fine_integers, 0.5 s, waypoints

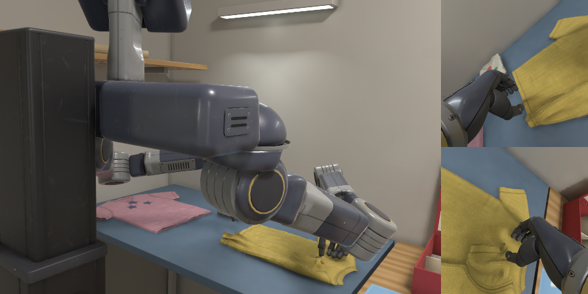R 637 -142 31, -29 6 -96, 94 -19 -29, 34, tips 15 22 124, 21 71 125, 4 71 125, -12 72 122, -28 74 109. L 597 142 82, 0 0 -100, -100 0 0, 34, tips 15 -22 124, 21 -71 125, 4 -71 125, -13 -72 122, -27 -74 109. Base. Camera -367 -507 484, 79 60 -16, 61 -79 4
63652,-14211,3089,-22444,-18345,2759,3378,1524,2230,12441,2077,7110,12528,424,7105,12533,-1243,7220,12178,-2755,7367,10885,59672,14246,8178,-22240,22176,-40,3383,1520,-2228,12419,2108,-7093,12498,424,-7131,12550,-1251,-7175,12186,-2724,-7380,10888,0,0,0

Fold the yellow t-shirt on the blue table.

67037,-12806,8210,-22209,-22125,143,3393,1527,2161,12388,2081,7122,12532,427,7109,12537,-1240,7226,12175,-2746,7373,10882,59610,14232,8225,-22239,22178,-43,3416,1516,-2208,12422,2111,-7086,12501,419,-7204,12547,-1248,-7181,12183,-2710,-7406,10874,96,0,0
